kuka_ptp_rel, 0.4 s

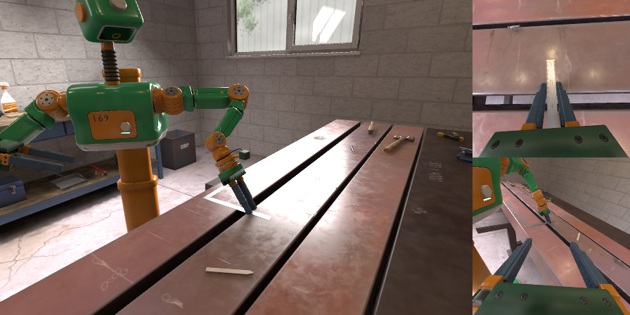R joints 33 43 -12 101 -61 88 -62, 336 -71 1064, -8 94 -32, 99 11 10, 80. L joints 58 97 -98 131 -153 64 108, 285 398 865, 36 41 -84, 75 -66 0, 19. Torso joints 812. Camera 1017 242 1283, -94 15 -32, 16 99 -2

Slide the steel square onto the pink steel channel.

L: PTP_REL {A1 -0.26, A2 1.18, A3 -0.19, A4 1.24, A5 -1.21, A6 -0.22, A7 0.70}
L: GRIP(36.3)
